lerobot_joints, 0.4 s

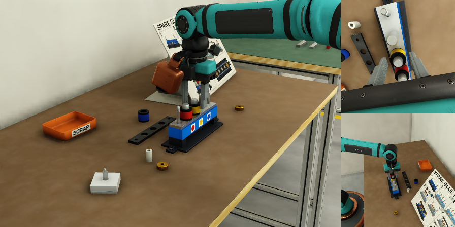R joints 32 -5 105 0 80 -108, 524 -288 102, 0 0 -100, -97 24 0, 48. Camera 205 878 573, 29 -87 -39, -95 -31 -1
{"j1.pos": 31.9, "j2.pos": -4.7, "j3.pos": 104.5, "j4.pos": 0.1, "j5.pos": 80.2, "j6.pos": -108.3, "grip.pos": 44}

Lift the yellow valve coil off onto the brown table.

{"j1.pos": 31.9, "j2.pos": -4.6, "j3.pos": 105.4, "j4.pos": 0.1, "j5.pos": 79.3, "j6.pos": -108.3, "grip.pos": 44}
